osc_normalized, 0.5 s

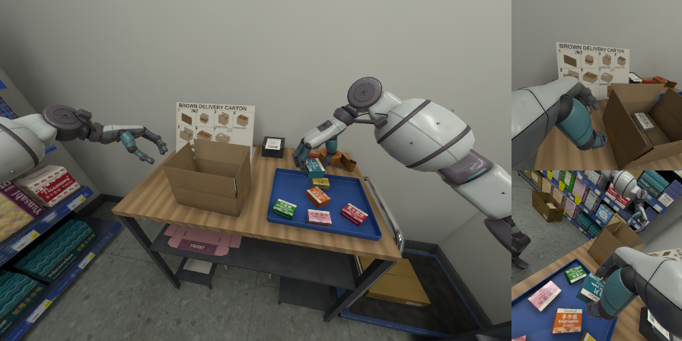R 695 -233 178, 0 -3 -100, -2 100 -3, 50, tips 21 22 153, 30 93 155, 6 92 155. L 804 348 180, -16 -62 -77, -97 25 0, 55, tips 22 -21 153, 29 -96 154, 5 -96 154. Base. Camera 225 -5 535, 79 -4 -61, -6 -100 0

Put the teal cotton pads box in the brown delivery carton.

[-0.109, 0.618, 0.317, 0.004, 0.002, -0.257, 0.41, 0.000, 0.000, 0.000, 0.000, 0.000, 0.000, 0.000, 0.000, 0.000, 0.000, 0.000, 0.000, 0.000, 0.000, 0.000, 0.08, 0.000, 0.000, 0.000, 0.000, 0.000, 0.000, 0.000, 0.000, 0.000, 0.000, 0.000, 0.000]
